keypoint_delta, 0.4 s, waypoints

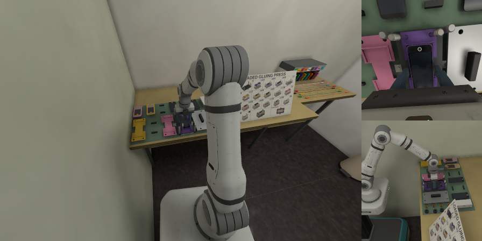R 22 568 561, 0 100 0, 98 0 19, 64. Camera 1456, 0 72 70, 100 0 0

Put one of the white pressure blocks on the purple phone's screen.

R525438532506501501494501499
